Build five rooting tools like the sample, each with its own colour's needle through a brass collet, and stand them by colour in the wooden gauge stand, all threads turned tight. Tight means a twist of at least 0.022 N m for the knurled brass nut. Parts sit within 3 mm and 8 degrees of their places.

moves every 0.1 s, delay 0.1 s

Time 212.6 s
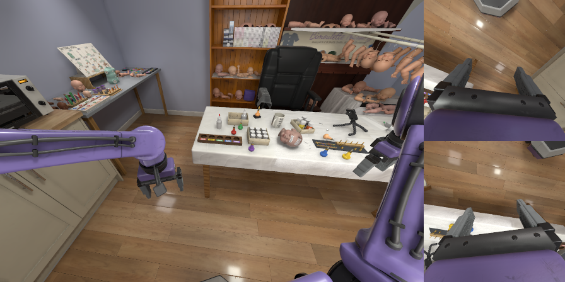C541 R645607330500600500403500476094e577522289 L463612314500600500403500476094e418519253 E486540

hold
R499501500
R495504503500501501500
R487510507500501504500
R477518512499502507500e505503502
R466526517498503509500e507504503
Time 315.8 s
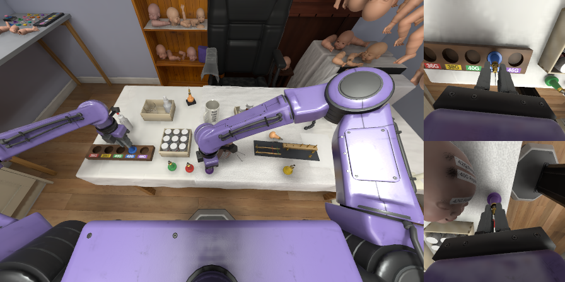C559 R499647308500600500504500400011e571549305 L402645334500600500600500506020e371563260 E500558

R500503500500571500500 L500500500500429500500
R500504500500570499500e481478492 L500500501500429500500e502494502
R501504500500570500500e479478490 L500500500500429500500
R501504500500570500500e478478488 L500500501500429500500
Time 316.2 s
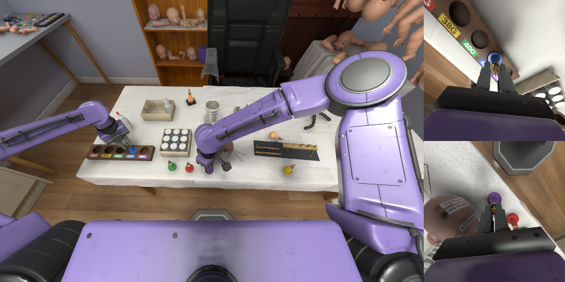C559 R499647308500600500433500425011e566543303 L402645334500600500568500574020e372561261 E500558

R501504500500571500500e476477486 L500500500499429500500
R501504500500571500500e473478485 L500500501500429500500
R501504500500570500500e471479483 L500500501500430500500
R501504500500570500500e470480482 L500500501500430500500
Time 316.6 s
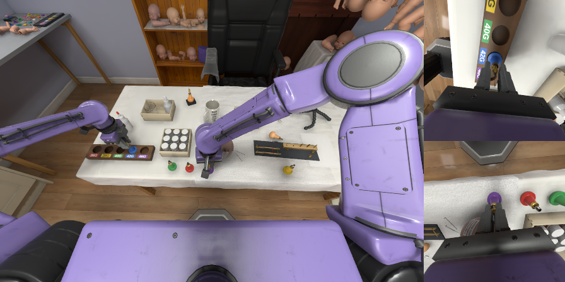C559 R499647308500600500401500514010e556532296 L402645334500600501476499597020e373557262 E500558

R501504500499570500500e469482480 L500500500499429500500
R501504500499567500500e470485481 L500499500499433500500
R501504500500546499500e478491486 L500500501500453500500
R501504500500523499500 L501500500500481500480
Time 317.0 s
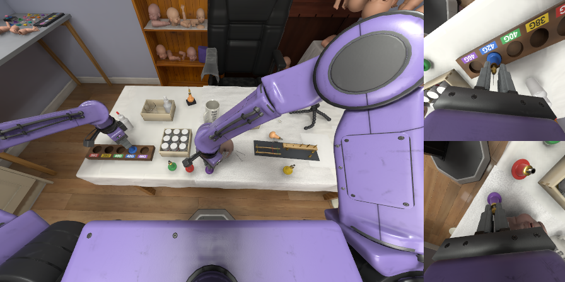C559 R499647308500600500436500577010e549527291 L402645334500600500417500556020e375554264 E500558

L501501500500518500500
R501504500500501500510 L501502500500547500500
R501504500500500500508 L500503501500564500500e494515496
R501502499 L500504501500570500500
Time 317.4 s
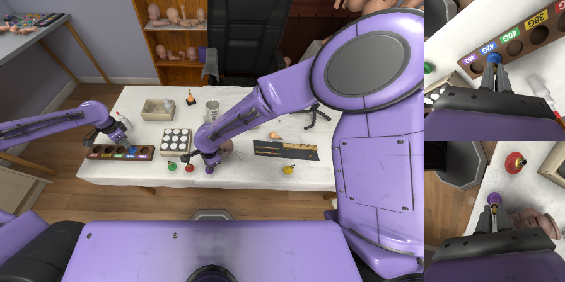C559 R499648308500600500446500584018e546526289 L402645334500600500441500581010e374555263 E500558

R500492500 L500505500500571500500
R500482500500499500500 L500506499500571500500
R503468502499498500500 L500506499499571500500e497513499
R507458504499497501496 L500506499499572500500
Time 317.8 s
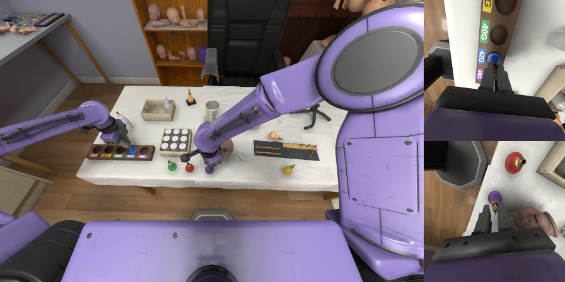C559 R499642308500600500445500583018e549523288 L402645334500600501523499597011e373559262 E500558

R520457509497493503500 L500506499499572500500
R534466514496489505500e565496500 L500505499500572500500
R551481521493484507500e579512508 L500505499500572500500
R562496525491480508500e584526510 L500505499500572500500
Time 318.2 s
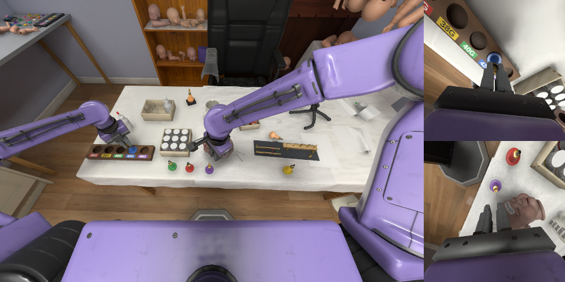C559 R510629313494600496435500576014e570520287 L402646334500600501590500544010e372562262 E500558

R568507527490478508500e580537508 L500505500499571500500
R570514527490478508500e571542504 L499505499499567500500
R570519527489478507500e558544502 L499505499500547500500
R570523526489478506500e544543502 L499505499500524500500
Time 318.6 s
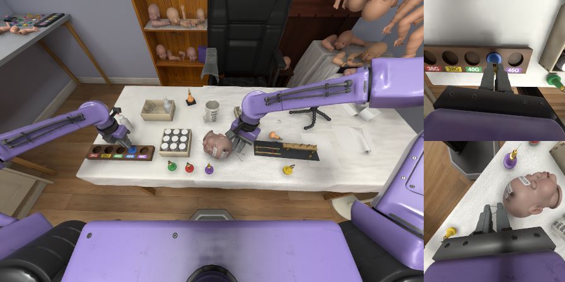C559 R534633322487597481417500556014e596534288 L402646334500600500594500467010e371564261 E500558

R570525526488478505500e531541504
R570526526488478505500e519538507 L498504500499502500510
R570526527488478504500e509536511 L498501499
R568526526488479503500e500535515 L499497500
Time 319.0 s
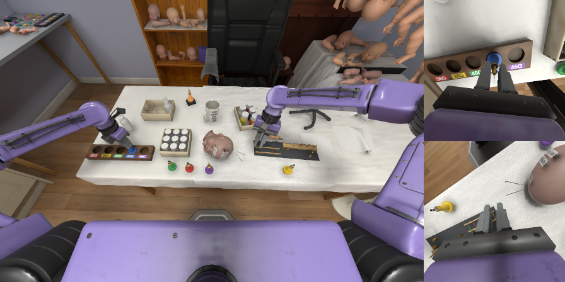C559 R556640329487593465406500535014e605545289 L402646334500600500592500461020e371564261 E500558

R561528522490482502500e494533517
R550529517492485501500e490531517
R532527511495490500500e490525514 L500499500
R517522507497494499500
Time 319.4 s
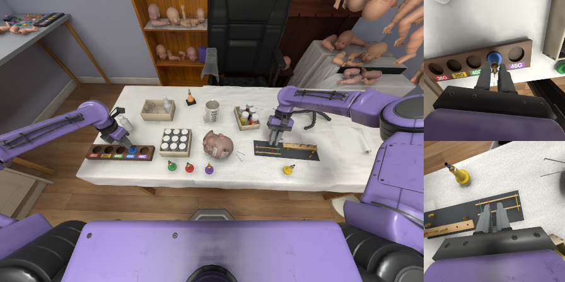C559 R578651337493587451401499513014e604560295 L402645334500600500592500460020e371564260 E500558

R506513504499497499500
hold
hold
hold
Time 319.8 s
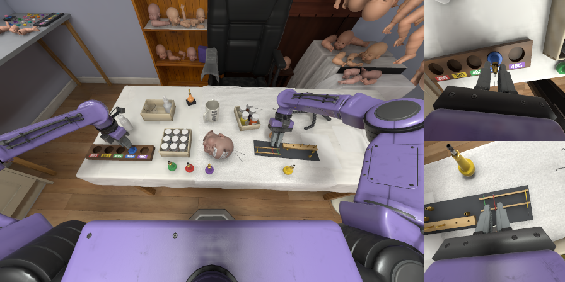C559 R580654338495586450401500511014e602562297 L402645334500600500592500460020e371564260 E500558

hold
hold
R500500500
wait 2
R500506500
R500512501
R500518501
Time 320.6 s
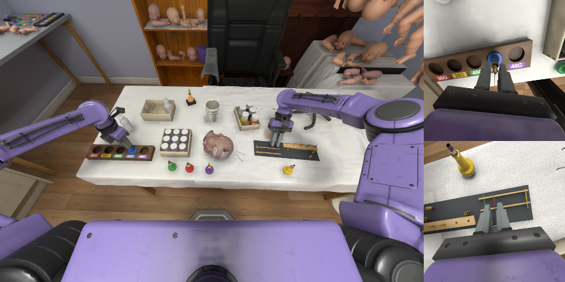C559 R580655338495587450401500511014e602563297 L402645334500600500592500460020e371564260 E500558

R500518500
R500513500
hold
hold
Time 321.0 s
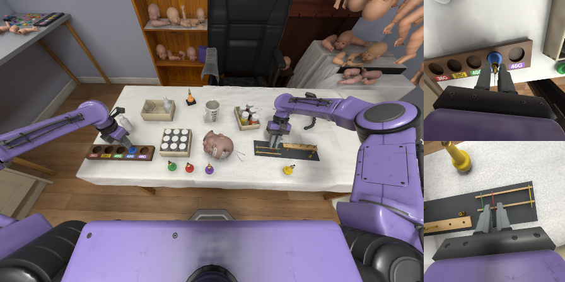C559 R580661338495586450401501511014e600566298 L402645334500600500592500460020e371564260 E500558

R500500500500501500486
hold
hold
hold
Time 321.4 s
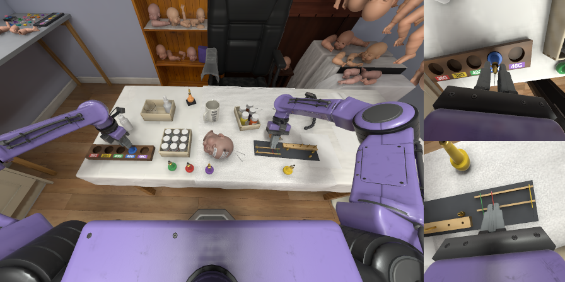C559 R580661338495586450401500512001e600566298 L402645334500600500592500460020e371564260 E500558

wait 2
R500499500 L500498500
R500493500 L500490500
R500486500502500500500 L501478500
R499478499506499500500 L504462499500498500500
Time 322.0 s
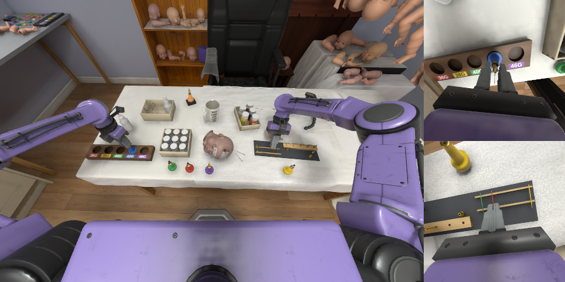C559 R580659338495587451401500512000e601565298 L402642334500600500592500460020e371564259 E500558

R497474497512499499500e521473480 L511452497500494500503
R493473496521495498500e530470470 L527457492500484500500
R489475494528490498500 L545471488500474500500
R483480490530479501500 L561487484500464500500
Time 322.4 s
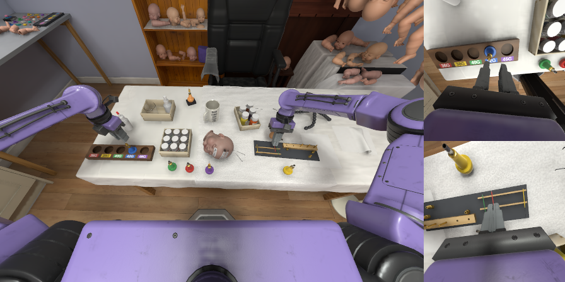C559 R578650337499596471400501506000e610554288 L411628332500600501597500476023e371560258 E500558

R478483485527468503500 L571497482499459500500e516472525
R472484479519455505500 L576502481499456500500e523468533
R470483474512446505500 L577504480499455500500
R468482471506440504500e514505483 L578504480500454500500
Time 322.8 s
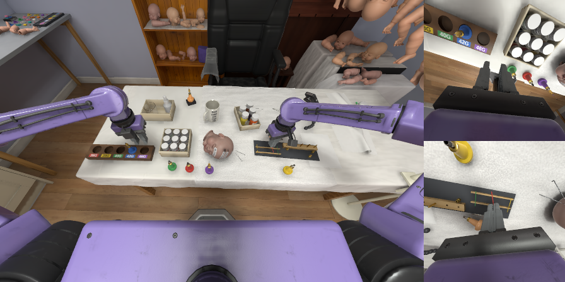C559 R569644330500600498409500458000e620551276 L436627325499600500596501528023e379548269 E500558

R468482470505439504500e514509484 L577504480500454499500
R468483472507443510500 L578504480501454499500
R469485475509449518500 L578503480501455499500
R470486478511460529500 L579503479500455499500e572467531
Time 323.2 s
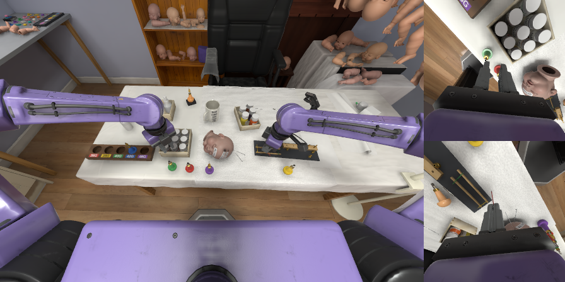C559 R557638320488599504459499409000e626556268 L464629318499600500566501575023e399534283 E500558

R471486480511470538500 L579503480500455499500e576473525
R471485481509481544500 L575505481500457498500
R472483483507489546500 L569507483500460498500
R476484485505495543500 L552509487500470498500
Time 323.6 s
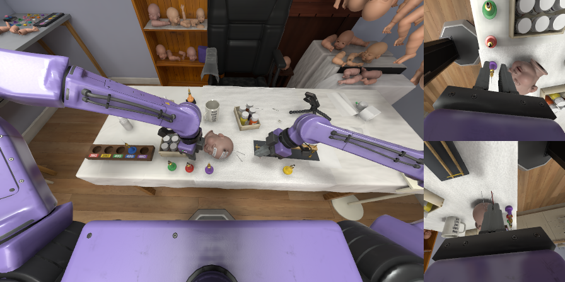C559 R546632313442581506489499401000e634571250 L489630311499600500519500598023e426525290 E500558

R480485488504499537500 L535509492500480499500
R486489492502501528500 L517506496500490499500
R491492496501501519500 L507503499
R495496498501501510500
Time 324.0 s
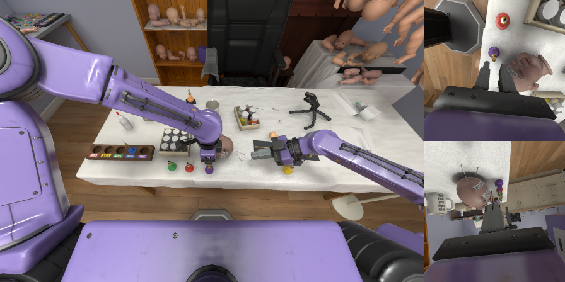C559 R541628310416553508490500400000e635577240 L498632308499600500500500600023e437524290 E500558

hold
hold
hold
hold
L500508500
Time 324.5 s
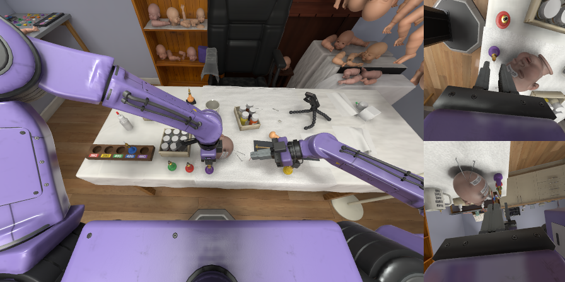C559 R540627310414550509490500401000e635578239 L499632308500600500500500600023e437524291 E500558

L500517499
L500528499e511512511
L500533500e513515513
L500530500
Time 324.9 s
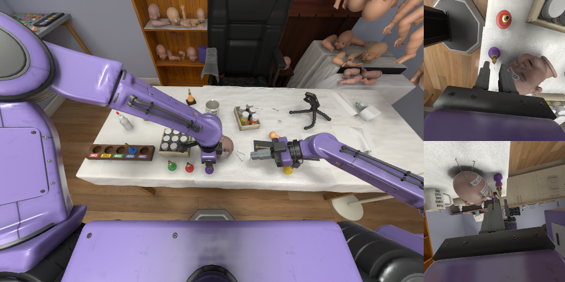C559 R540627310414550509490500401000e635578239 L499639308500600500500500600023e440527294 E500558

L500522500
L500511500
hold
L500501500
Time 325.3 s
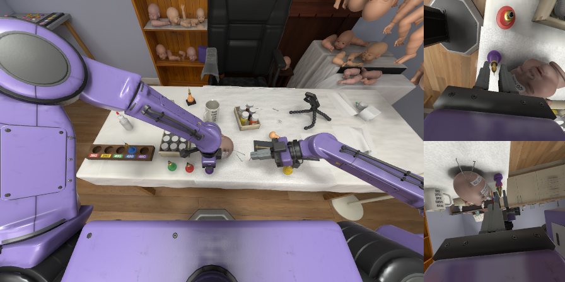C559 R540627310414550509490500401000e635578239 L499646308500600500501500600023e443530296 E500558

L499500500500500500477
hold
hold
hold
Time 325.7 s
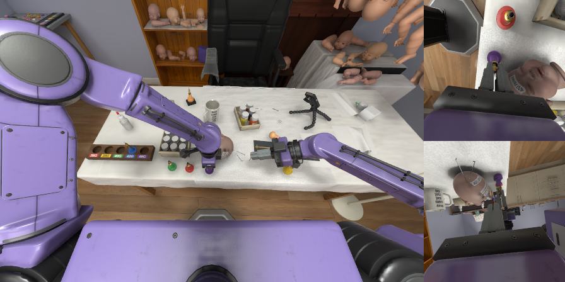C559 R540627310414550509490500401000e635578239 L499647308500600500501500600010e443530296 E500558

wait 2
L500499500
L499493500500498500500
L496484501500495500500
L489469503500486500500
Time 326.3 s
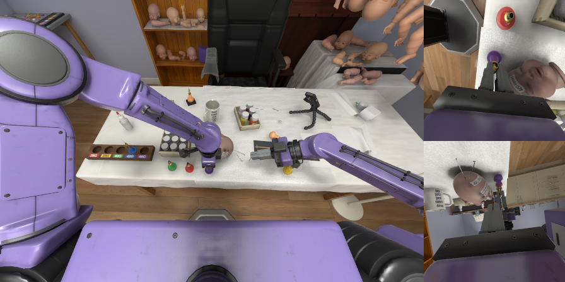C559 R540627310414550509490500401000e635578239 L498644309500600500498500600010e442528294 E500558

R499499500 L480457505500475500500
R493499500 L470451509500462500500e468468467
R483500500 L461453511500451500500e468469462
R467500500 L455464513500443500500e475473463
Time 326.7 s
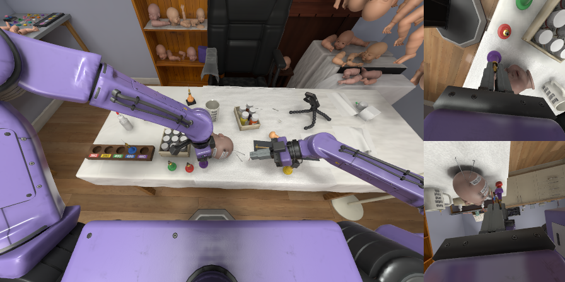C559 R538627310414550509490500401000e635577242 L489629311500600500459500591010e432518284 E500558

R452500500 L452476514499438500500e484477465
R437500500 L450489515499436500500e493482471
R427500500 L450496516499435501500e499486476
R422500500 L449499515500435501500e503488480
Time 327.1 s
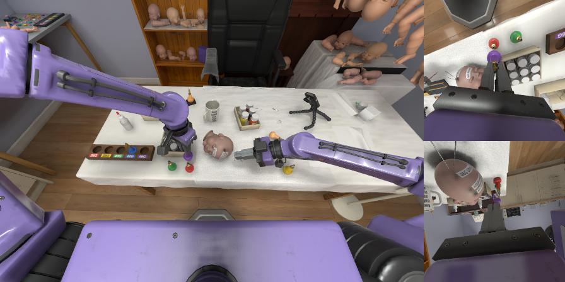C559 R518627310414551508490500400000e630567263 L472622317501600500407501536010e427511273 E500558

R420500500 L449500515500435501500e506490483
R421501500 L449500515500435501500e508492487
R424503499 L449501515500435500500
R435507499 L450503515500435500500
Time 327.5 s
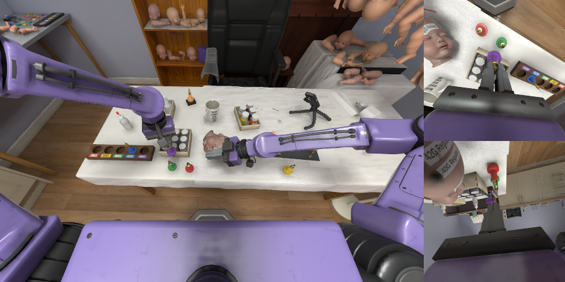C559 R493628310414551508490500400000e615559286 L456623321500600499406500466010e429508269 E500558

R449511499 L450505515500435501500
R467513500 L450508515500436501500
R483513500 L451510515500436501500e510506514
R493509500 L451514515501436501500e506509519
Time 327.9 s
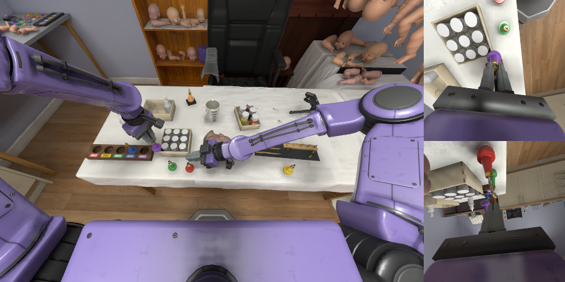C559 R476632310414551508490500400000e592557301 L436625328501600500469500405010e434509271 E500558

L452518514500438501500
L458523512500447501500
L466525510500457501500
L479524506500472501500
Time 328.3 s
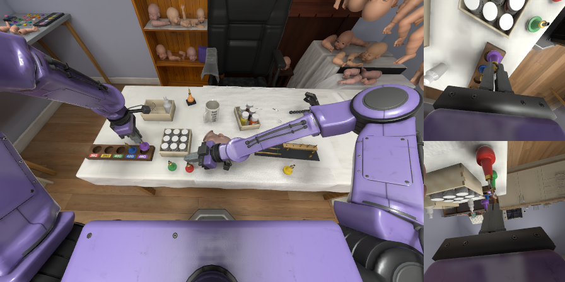C559 R475634310414550509490500401000e591558302 L420633332500600500537499407010e435514280 E500558

L489519503501484501500
L496512500
hold
hold
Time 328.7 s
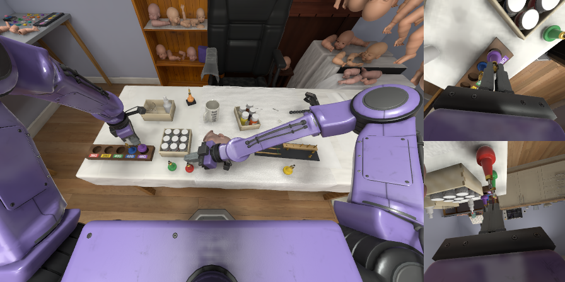C559 R475634310414550509490500401000e591558302 L417638333500600500550501413010e434517284 E500558

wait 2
R501502500
R501503500500499500500 L500500500499500499500
R501506500
R501508500 L500500501500497500500
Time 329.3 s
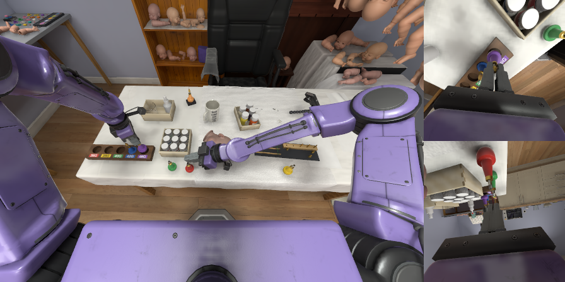C559 R475634310414550508490500400000e592559302 L417638333500600500550500413010e434518284 E500558

R500513500 L500503500500481500500
R500516500 L500506499500466500500
R500517500 L500511499500469500500
R501515500 L500513500500483500500
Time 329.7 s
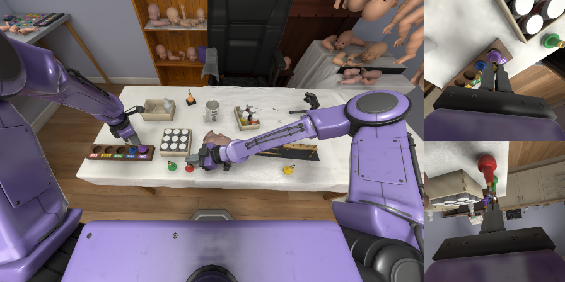C559 R475639310414550508491500400000e591564303 L417640333500600500570500429010e437519286 E500558

R500510500 L500514500500495500500
R500504500500500500514 L500512500500503500500
L500508499500523500500
R502499500 L500505499500546500500
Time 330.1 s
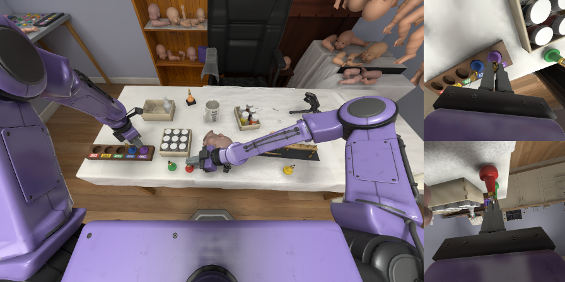C559 R476642310414550508491500400009e591566303 L417644333500600500576499435010e437521288 E500558

R508498499 L500503500501562500500e471499495
R517496499 L500503500500567500500
R532490501500500498500 L500504500500568500500
R546484503499500495500 L500505500500569500500
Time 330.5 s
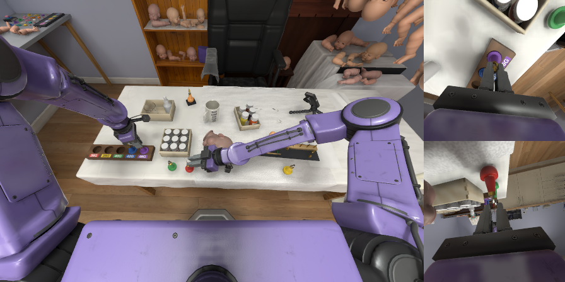C559 R479641310414550508491500400015e597565300 L417645333500600500511500401010e427521287 E500558

R559480508499499491500 L500505500500569499500
R567480512499499487500 L500505500500569499500e465508493
R572484516499499484500 L500505500500569500500e464510493
R575490519498498482500 L500505500500569500500e465511492
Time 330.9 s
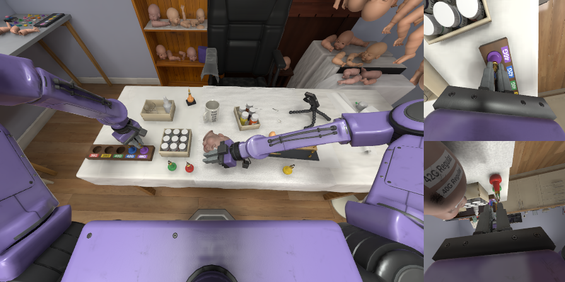C559 R501635313420560507491501400015e612553286 L417645334500600500432500426010e415523284 E500558

R578497520498498481500 L500505500500569500500e466513493
R580502521498498480500 L500505500499568500500e467515492
R581507521498498480500e512483470 L500505500499568500500
R581509521498498479500e507485476 L500505500500569500500
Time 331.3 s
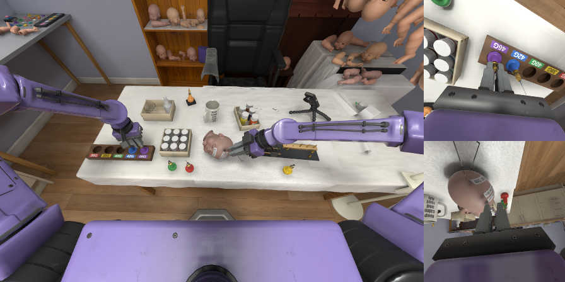C559 R525633318433574505493500400015e619548275 L417645334500600500400500491010e406525281 E500558

R581511521498499479500 L500505500500569499500
R581511521499499479500 L500505500500569499500
R582512521499498480500 L500505500500569500500
R583511521499498480500 L500505500500569500500e473525492
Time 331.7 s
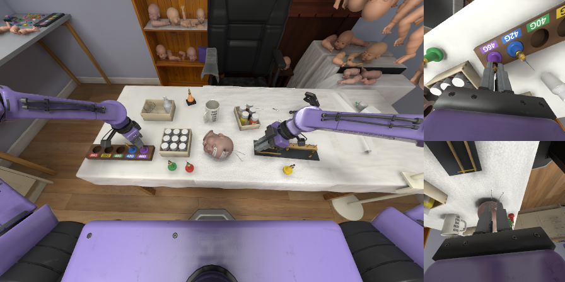C559 R557637326455589502495500400015e622543266 L417645334500600500435500576010e393534277 E500558

R583511521499498480500 L500505499500569500500e474526491
R583510521499499479500 L500505499500568500500e477526492
R582511521499499479500 L499505499500568500500e480525492
R580511520500498480500 L499505499500569500500e483524493
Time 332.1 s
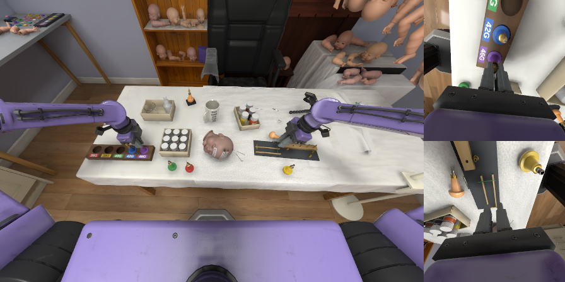C559 R586641333477597501497500400015e621542266 L417645334500600500514500599010e384542273 E500558

R571515518500498482500 L499505500500569500500e485523494
R558519515500499485500 L499505500500569500500e487522495
R539520511500499490500 L499505499500569500500e489521495
R522518507500500494500 L499505499500569500500e490519495
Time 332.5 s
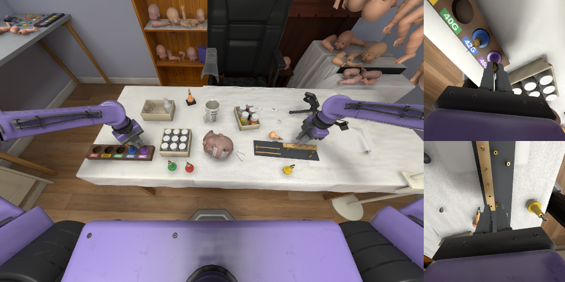C559 R608646338495600500499500400015e620543270 L417645334500600500577500563010e380548271 E500558

R509511503 L499505499500569500500e492518496
R503505502 L499505499499565500500e493516497
L499505499499545499500
R500500501 L499505500499523499500
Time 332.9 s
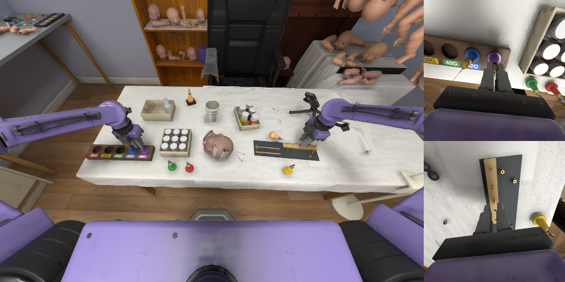C559 R614650339500600500499500400015e620545273 L417645333500600500597500476010e377554269 E500558

hold
L500505499
L500505499500500500500
hold
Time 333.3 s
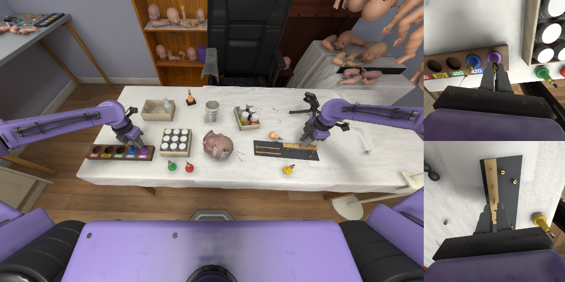C559 R614650339500600500499500400015e619545273 L417645334500600500594500465010e376555269 E500558

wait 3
R499500501
R499500502
hold
hold
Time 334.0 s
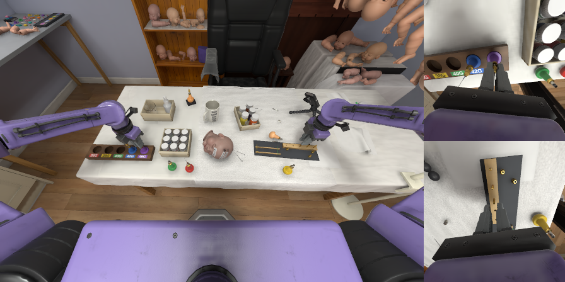C559 R614650340500600500499500400015e619545273 L417645334500600501594500465010e376555269 E500558

hold
R499505500
R498510500 L499505499499496500510
R498514500 L500503500499476500508
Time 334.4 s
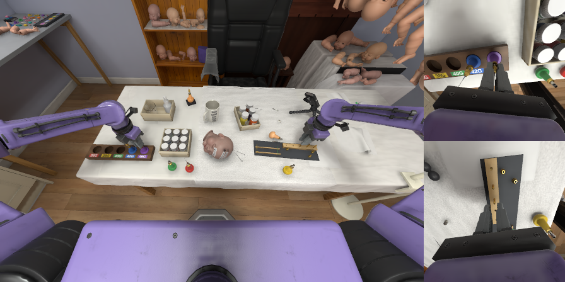C559 R614652340500600500499500400015e619546273 L417645333500600500594500466012e376555269 E500558

R499515501 L500500500499452500500
R500511500 L500496501500437500500
L500497500500432500500e507485503
L500499499500432500500
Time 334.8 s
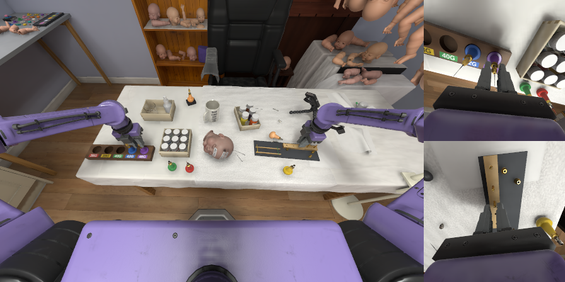C559 R614656339500600500499500400015e619548275 L417645333500600500595500531018e379550270 E500558

R500500500500500499486 L500500500500432500500
L500500500500432500500e512481506
L500500500499432500500
L500500500499432500500
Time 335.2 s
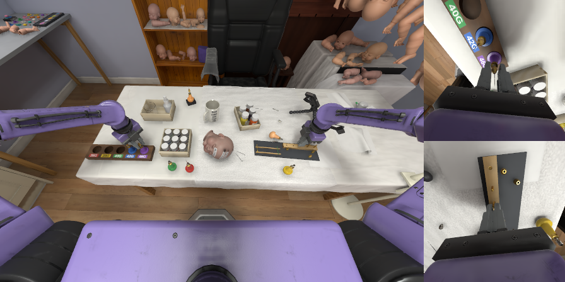C559 R614656339501600499499499400004e619547275 L417645333501600500540500592018e383544272 E500558

R500499500 L500500500499432501500e519478509
R500493500 L500499500500432501500
R499485500 L500500500500432500500
R494475499e503489488 L499499500500432500500e525478510
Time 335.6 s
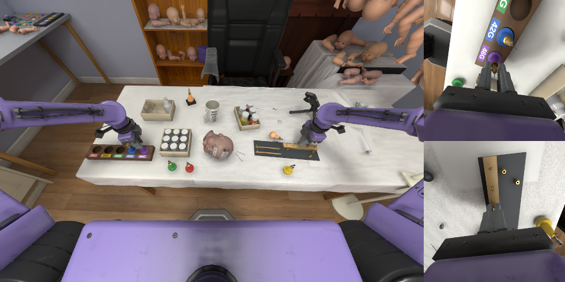C559 R614653339501600500499500400004e619546274 L417645333500600500458500591018e390535275 E500558

R486468497e501484486 L499500500500432500500
R472465494e496478488 L500499500500432500500
R457467491 L500500500500432500500
R442474488 L500500500500432500500
